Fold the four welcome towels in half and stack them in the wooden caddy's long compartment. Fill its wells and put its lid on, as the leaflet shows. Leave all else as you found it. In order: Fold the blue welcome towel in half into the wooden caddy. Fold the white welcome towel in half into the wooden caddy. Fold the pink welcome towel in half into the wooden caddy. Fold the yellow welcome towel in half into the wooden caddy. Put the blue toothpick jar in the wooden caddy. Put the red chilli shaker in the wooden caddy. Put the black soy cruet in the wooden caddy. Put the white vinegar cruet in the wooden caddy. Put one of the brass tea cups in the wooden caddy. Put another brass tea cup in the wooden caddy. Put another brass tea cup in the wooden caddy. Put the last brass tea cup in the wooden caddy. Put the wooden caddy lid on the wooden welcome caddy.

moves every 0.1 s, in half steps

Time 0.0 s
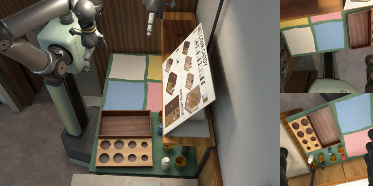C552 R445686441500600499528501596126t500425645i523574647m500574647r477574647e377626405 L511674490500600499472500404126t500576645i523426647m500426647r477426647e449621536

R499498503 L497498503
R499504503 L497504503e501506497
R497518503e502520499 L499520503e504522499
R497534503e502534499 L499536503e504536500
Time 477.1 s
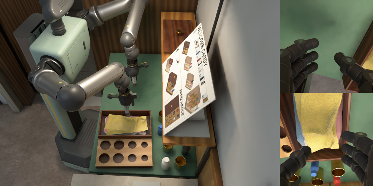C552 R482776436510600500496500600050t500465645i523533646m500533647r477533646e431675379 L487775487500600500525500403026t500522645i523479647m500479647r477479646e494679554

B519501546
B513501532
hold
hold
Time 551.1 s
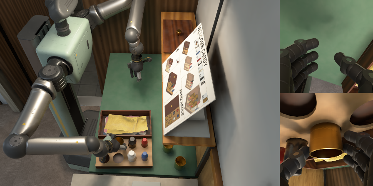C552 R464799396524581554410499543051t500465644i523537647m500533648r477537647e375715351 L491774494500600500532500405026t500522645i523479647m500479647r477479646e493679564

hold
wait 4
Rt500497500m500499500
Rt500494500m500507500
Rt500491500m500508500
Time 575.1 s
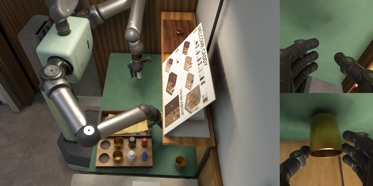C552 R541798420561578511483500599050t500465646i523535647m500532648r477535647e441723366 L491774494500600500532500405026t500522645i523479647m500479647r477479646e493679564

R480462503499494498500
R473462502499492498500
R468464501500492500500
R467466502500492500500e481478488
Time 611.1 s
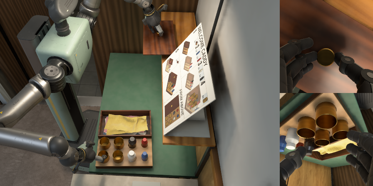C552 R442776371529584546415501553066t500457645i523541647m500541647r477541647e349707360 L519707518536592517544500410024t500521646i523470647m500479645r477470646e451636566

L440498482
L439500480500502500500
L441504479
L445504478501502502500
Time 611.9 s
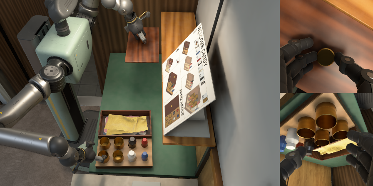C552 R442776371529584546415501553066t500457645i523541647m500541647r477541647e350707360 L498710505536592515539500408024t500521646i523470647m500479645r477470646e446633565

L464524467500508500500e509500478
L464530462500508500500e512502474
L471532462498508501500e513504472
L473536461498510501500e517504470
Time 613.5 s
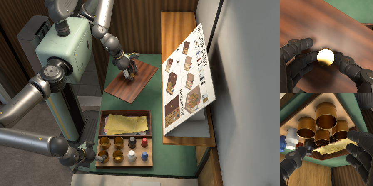C552 R442776371529584546415501553066t500457645i523541647m500541647r477541647e349707360 L484744469539592497493500400024t500521646i523470647m500479645r477470646e459640537

L487526471497524499500
L487526471497524499500
L487526471500526500500
L487524471500526500500
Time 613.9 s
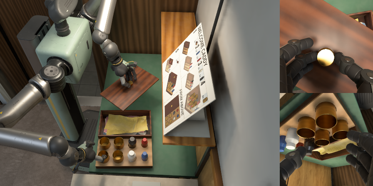C552 R442776371529584546415501553066t500457645i523541647m500541647r477541647e349707360 L481750462538592490474500403024t500521646i523470647m500479645r477470646e462643532

L488522473500526500500
L488522473498526501500
L490522474497526499500
L489522472499526498500
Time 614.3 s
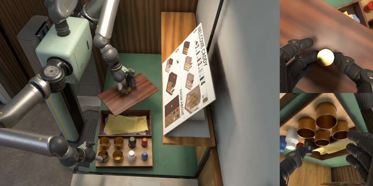C552 R442776371529584546415501553066t500457645i523541647m500541647r477541647e349707360 L480756455535592482455500411024t500521646i523470647m500479645r477470646e465646529

L488524473500526500500e506514476
L487524471498526501500e507514478
L487524471498526501500
L488524468500524500500
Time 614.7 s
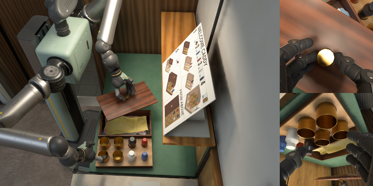C552 R442776371529584546415501553066t500457645i523541647m500541647r477541647e349707360 L477762448531592476439500421024t500521646i523470647m500479645r477470646e467650524

L488524468500524500500
L485524465498526501500
L489522466497526499500
L490526467499526498500
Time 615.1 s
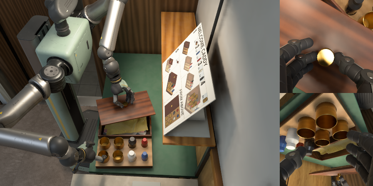C552 R442776371529584546415501553066t500457645i523541647m500541647r477541647e349707360 L475768439526592470425500434024t500521645i523470647m500479645r477470646e469654519

L488528468500526500500
L489530472498524501500
L493532477498520501500
L494538483500516500500
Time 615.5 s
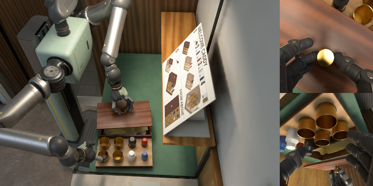C552 R442776371529584546415501553066t500457645i523541647m500541647r477541647e349707360 L474776433520592467415500448024t500521645i523470647m500479645r477470646e472660514

L497540486500510500500e517538477
L496538491e525548482
L498530494497502499500e525544488
L499520498e517532494
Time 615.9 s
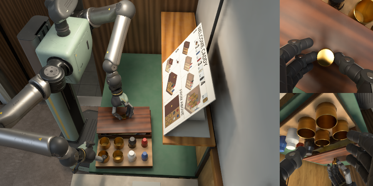C552 R442776371529584546415501553066t500457645i523541647m500541647r477541647e349707360 L474785430519592466413500451024t500521645i523470647m500479645r477470646e476669510

hold
L499498503500500500500
hold
hold
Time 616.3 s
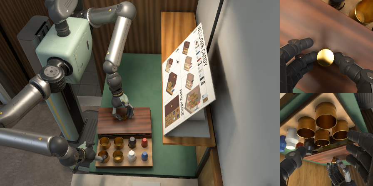C552 R442776371529584546415501553066t500457645i523541647m500541647r477541647e349708360 L474786430519592466413500451024t500521645i523470647m500479645r477470646e477671510

hold
hold
L498496501
hold
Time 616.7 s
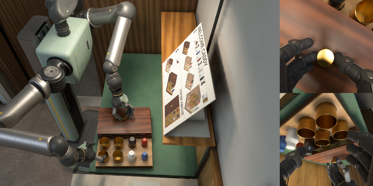C552 R442776371529584546415501553066t500457645i523541647m500541647r477541647e349708360 L474786430519592466413500451024t500521645i523470647m500479645r477470646e477671510

hold
hold
hold
L499498503500502500500e509512501
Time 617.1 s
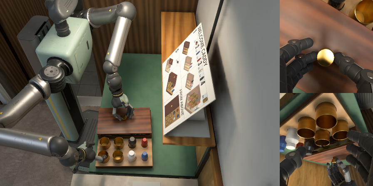C552 R442776371529584546415501553066t500457645i523541647m500541647r477541647e349708360 L474786430519592466412500452024t500521645i523470647m500479645r477470646e477671510

L499500503499502498500e513518501
L501502502499502496500e513520500
L501504502e507516497
L499504503501502497500
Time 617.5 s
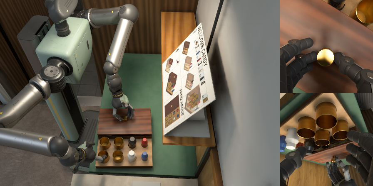C552 R442776371529584546415501553066t500457645i523541647m500541647r477541647e349708360 L474787430520592465412502453024t500521645i523470647m500479645r477470646e480675510

L499502503500504496500
L499500503e506512498
Le511516502
L499498503
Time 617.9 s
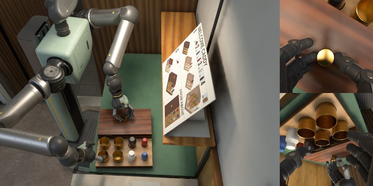C552 R442776371529584546415501553066t500457645i523541647m500541647r477541647e349707360 L475788430521591465411503454024t500521645i523470647m500479645r477470646e481677510

hold
hold
hold
hold
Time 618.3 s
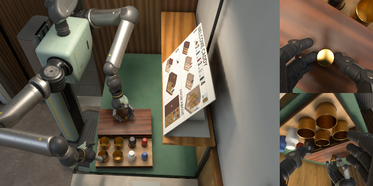C552 R442776371529584546415501553066t500457645i523541647m500541647r477541647e349707360 L474788429521591465411503454024t500521645i523470647m500479645r477470646e481677510

hold
L499498503
hold
L499500503
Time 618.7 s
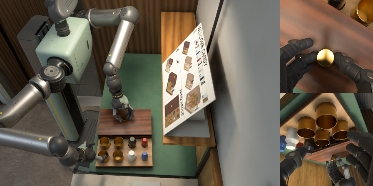C552 R442776371529584546415501553066t500457645i523541647m500541647r477541647e349707360 L475788429521591465411503454024t500521645i523470647m500479645r477470646e481677510

L499500503499502498500
L497500503
hold
L498500505
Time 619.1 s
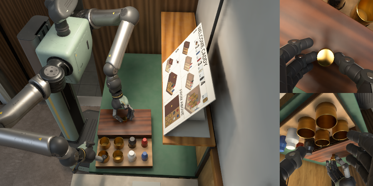C552 R442776371529584546415501553066t500457645i523541647m500541647r477541647e349707360 L474789429522591465411504455024t500521645i523470647m500479645r477470646e481678509

L500500504
L499500503
L499500503e506514500
Le514524503
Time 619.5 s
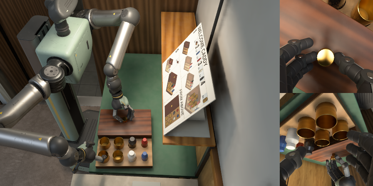C552 R442776371529584546415501553066t500457645i523541647m500541647r477541647e349707360 L474790430521591465411504455024t500521645i523470647m500479645r477470646e482679510

L499500503
hold
L499500503
L496502501
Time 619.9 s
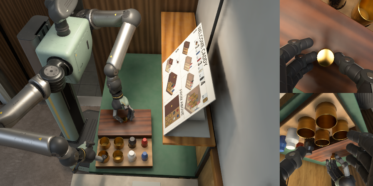C552 R442776371529584546415501553066t500457645i523541647m500541647r477541647e349707360 L475791429522591465411504455024t500520645i523470647m500479645r477470646e483681510

L497502503
L499496503
hold
hold
hold
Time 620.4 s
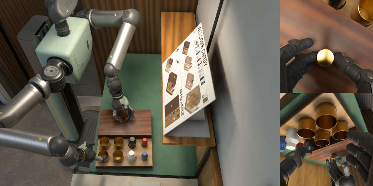C552 R442776371529584546415501553066t500457645i523541647m500541647r477541647e349707360 L475791429522591465411504455024t500520645i523470647m500478645r477470646e483681510

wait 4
L497498503500498500500
hold
hold
L497498503
hold
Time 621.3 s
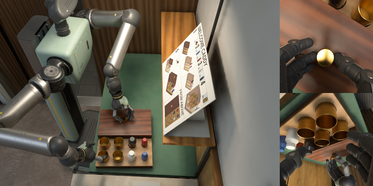C552 R442776371529584546415501553066t500457645i523541647m500541647r477541647e349707360 L474791430522591465411504454024t500520645i523470647m500478645r477470646e483681510

L497500503
hold
L500502504
hold
L499502503
L499504503
hold
L499506503
hold
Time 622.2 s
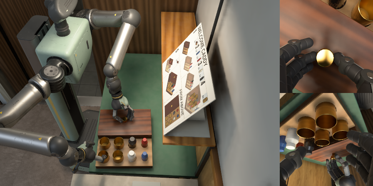C552 R442776371529584546415501553066t500457645i523541647m500541647r477541647e349707360 L474791430522591465411504454024t500519645i523470647m500478645r477470646e483681510

L500506504
L499496503
hold
hold
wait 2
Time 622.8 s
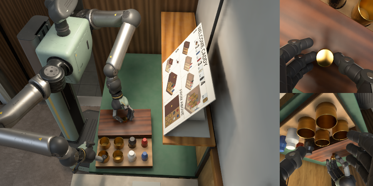C552 R442776371529584546415501553066t500457645i523541647m500541647r477541647e349707360 L474791430522591465411504454024t500519645i523470647m500478646r477470646e483681510

hold
Lt500518500m500488500
Lt500518499m500489500
hold
L499500503t500512499m500492500
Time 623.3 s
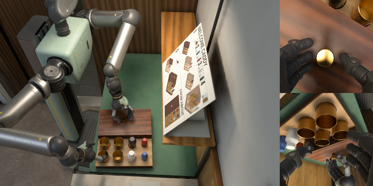C552 R442776371529584546415501553066t500457645i523541647m500541647r477541647e349707360 L474791430522591465411504454046t500533645i523470647m500469645r477470646e483681510

Lt500502500m500498501
Lt500498501m500501501
Lt500496501
hold
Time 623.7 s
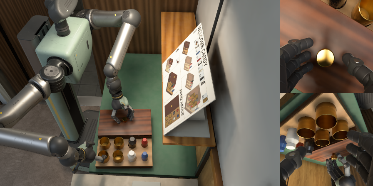C552 R442776371529584546415501553066t500457645i523541647m500541647r477541647e349707360 L474791430522591465411504454050t500535645i523470647m500468646r477470646e483681510

hold
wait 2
R496494501t500497500i500503500m500504500r500503500 L499490503t500503500i500495500m500497500r500495500
R496490500t500493500i500507500m500507500r500507500e500490500 L499482503t500506500i500492500m500493500r500492500
R495484498t500490500i500510500m500510500r500510500e498484501 L499472503t500510500i500489500m500490500r500489500
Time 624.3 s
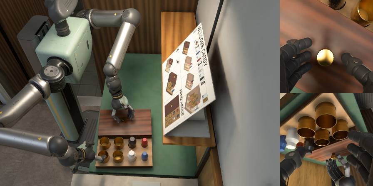C552 R442775370529584546415501553070t500455645i523543647m500544647r477543647e349706360 L474789430522591465411504454051t500535645i523467647m500466646r477467646e483680510

R493480498t500488500i500512500m500511500r500512500e499482503 L499464503t500512500i500488500m500489500r500488500
R493478498t500487500i500512500m500512500r500512500e499484503 L499460503t500513500i500487500m500488500r500487500
R492476496t500487500i500512500m500512500r500512500e501488502 L498458505500498500500t500513500i500487500m500488500r500487500
R490478495t500487500i500512500m500512500r500512500e497488503 L498458511501494502500t500513500i500488500m500488500r500488500
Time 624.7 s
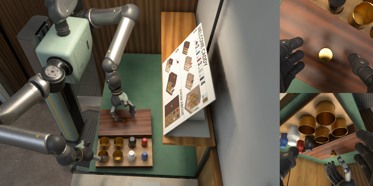C552 R441771369529584546415501553097t500442645i523557647m500557647r477557647e348703361 L474781430522591465411504454077t500548645i523453647m500453647r477453647e482675513

R490478495499500503500t500489500i500512499m500512499r500512499e498486501 L499460520501490504500t500513500i500488500m500488500r500488500
R490478497t500488500i500512500m500511500r500511500e501482502 L498462529501488504500t500513500i500488500m500488500r500488500
R491480499498500501500t500490500i500509500m500509500r500509500e500482504 L500464539501488504500t500513500i500488500m500488500r500488500
R490482497498500501500m500506500r500506500e495484504 L499466543501488504500t500512500i500488500m500488500r500488500
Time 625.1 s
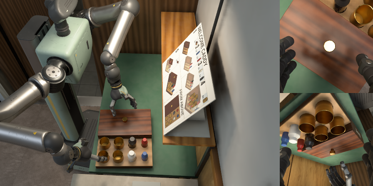C552 R439767368528585545415500553125t500429645i523572647m500571647r477572647e347699362 L474773435522592468416502446105t500562646i523439647m500439647r477439647e482670519

R490482497498500501500t500495500e501482504 L499470548501488504500t500512500i500489500m500490500r500488500
R490482497498500501500t500498500e500482504 L496474546502488506500t500510500i500491500m500491500r500491500
R491484499498500501500e500484504 L500476545504488505500
R492486501498500501500e500484504 L499476543503484503500t500503499
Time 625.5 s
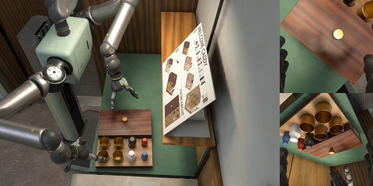C552 R437763367528586544415500553126t500425645i523574647m500574647r477574646e347696364 L474767445522593471421500439126t500575646i523426647m500426647r477426647e483666527

R494486500498500501500e500482504 L499478543503482503500
R493486498e500478506 L499480543504482505500
R492486501e500482506 L501480542504482505500
R492486501498500501500e498486505 L499480543504482505500t500501500
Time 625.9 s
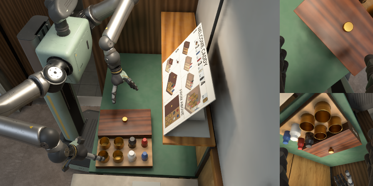C552 R436761366527586543415500553126t500424645i523574647m500574647r477574646e346691365 L474763454522595476430499429126t500575645i523426647m500426647r477426647e482662533

R494486500e500480506 L500480545504480505500
R494488500e502480506 L501482547504480505500
R494488500498500501500e502482506 L501484547504482505500
R494488500e503478507 L501486547504482505500
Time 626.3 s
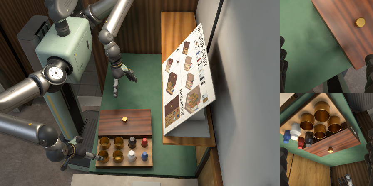C552 R435758366527587542415500553126t500424645i523574647m500574647r477574646e346687367 L474759464522596482441498419126t500576645i523426647m500426647r477426647e482660540

R494490502e500484506 L499486548504482505500
R494490502498500501500e501488504 L501486549504480505500
R494490502 L501490549506482504500
R494492502 L500494545503484503500
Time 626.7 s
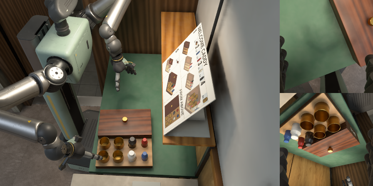C552 R434756366526587541416500554126t500424645i523574647m500574647r477574646e345684368 L474757474520597488453499411126t500576645i523426647m500426647r477426647e481658548

R494494502 L500494540503486503500
L501494532503488503500
L500498522503492501500
R498498501 L499500513
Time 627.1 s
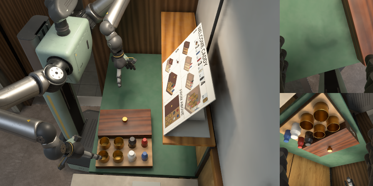C552 R433756366526587541416500554126t500424645i523574647m500574647r477574646e345684369 L474756481519598491462500408126t500576645i523426647m500426647r477426647e481658552

hold
L499498503
hold
hold
